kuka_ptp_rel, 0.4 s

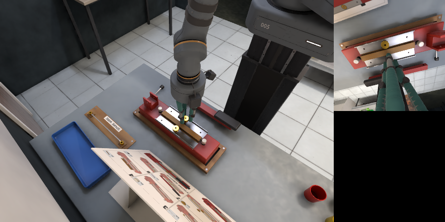R joints -56 100 62 108 -1 12 -76, 397 -103 86, 0 1 -100, 46 -89 -1, 21. Torso joints 905. Base. Camera 724 129 665, -42 -42 -80, -68 74 -3

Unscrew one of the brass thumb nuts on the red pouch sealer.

PTP_REL {A1 0.01, A2 0.00, A3 -0.09, A4 0.34, A5 -0.54, A6 -0.45, A7 -23.98}
GRIP(11.7)
